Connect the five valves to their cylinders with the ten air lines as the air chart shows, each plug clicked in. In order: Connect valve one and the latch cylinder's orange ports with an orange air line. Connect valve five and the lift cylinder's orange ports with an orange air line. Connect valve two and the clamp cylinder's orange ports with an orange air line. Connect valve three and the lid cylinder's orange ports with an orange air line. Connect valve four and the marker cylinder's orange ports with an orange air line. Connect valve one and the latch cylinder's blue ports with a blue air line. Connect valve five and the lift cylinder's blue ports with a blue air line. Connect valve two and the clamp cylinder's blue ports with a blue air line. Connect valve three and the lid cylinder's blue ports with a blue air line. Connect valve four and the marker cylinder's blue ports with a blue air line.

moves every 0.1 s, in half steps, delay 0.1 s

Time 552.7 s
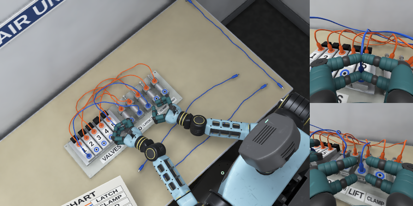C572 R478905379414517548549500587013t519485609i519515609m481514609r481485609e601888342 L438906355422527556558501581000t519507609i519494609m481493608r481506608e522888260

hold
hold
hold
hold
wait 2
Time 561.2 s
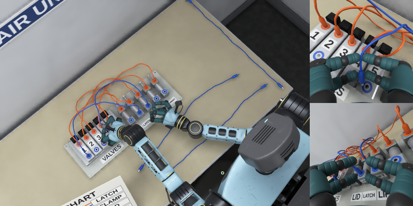C572 R476905378414507551542567561013t519485609i519515609m481514609r481485609e598888337 L428911354437572531531487594001t519508611i519491611m481486609r481513609e511881279

Lt500493494i500510492m500510494r500490494
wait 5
L502496499
hold
hold
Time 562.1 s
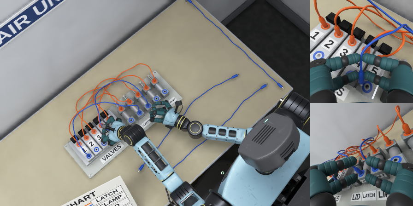C572 R476905378414507551542567561013t519485609i519515609m481514609r481485609e598888337 L428911354437572531531487594000t519508610i519492610m481489609r481511609e511881279

L502496499
L502494499
L502490499
L502486499
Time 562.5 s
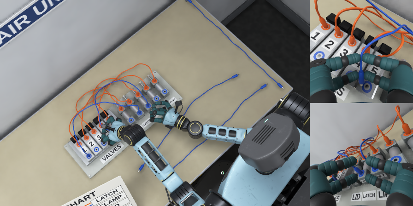C572 R476905378414507551542567561013t519485609i519515609m481514609r481485609e598888337 L428910354437572531531487594000t519508610i519492610m481489609r481511609e511881279

L502484499
L502486499
L502488499
hold
